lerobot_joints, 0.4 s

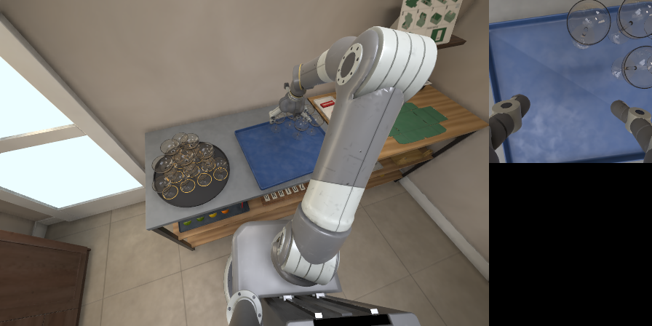R joints 22 30 15 99 -17 44 66, 678 -87 228, 25 4 -97, 12 -99 -1, 100, tips 0 -62 176, 30 125 157, 0 61 178, -30 125 157. Torso joints 863. Camera 10 152 859, 55 -3 -84, -5 -100 0
{"j1.pos": 22.0, "j2.pos": 30.0, "j3.pos": 15.4, "j4.pos": 98.8, "j5.pos": -16.7, "j6.pos": 44.4, "j7.pos": 65.7, "grip.pos": 66, "thumb_x.pos": 0.0, "thumb_y.pos": -62.2, "thumb_z.pos": 176.4, "index_x.pos": 30.3, "index_y.pos": 124.6, "index_z.pos": 156.9, "middle_x.pos": 0.0, "middle_y.pos": 61.0, "middle_z.pos": 178.3, "ring_x.pos": -30.3, "ring_y.pos": 124.7, "ring_z.pos": 157.0, "t1.pos": 862.5}

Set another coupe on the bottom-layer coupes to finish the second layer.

{"j1.pos": 21.8, "j2.pos": 37.3, "j3.pos": 9.0, "j4.pos": 88.3, "j5.pos": -18.3, "j6.pos": 46.7, "j7.pos": 77.1, "grip.pos": 66, "thumb_x.pos": 0.0, "thumb_y.pos": -62.2, "thumb_z.pos": 176.3, "index_x.pos": 30.3, "index_y.pos": 124.7, "index_z.pos": 156.8, "middle_x.pos": 0.0, "middle_y.pos": 61.3, "middle_z.pos": 178.3, "ring_x.pos": -30.3, "ring_y.pos": 124.8, "ring_z.pos": 157.2, "t1.pos": 861.9}
